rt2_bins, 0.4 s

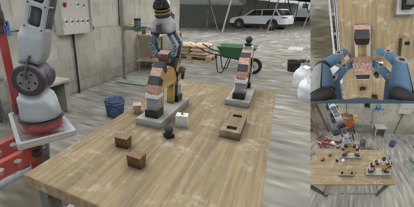R 774 -218 264, 24 14 -96, 50 -87 -1, 66, tips 18 -41 146, 18 41 146, -18 28 145, -18 -28 146. Base. Camera 174 -1028 423, 52 78 -35, 83 -56 0

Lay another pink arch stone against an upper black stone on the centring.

0 122 126 115 128 128 128 122 128 128 128 128 128 128 128 128 128 128 128 128 128 128 128
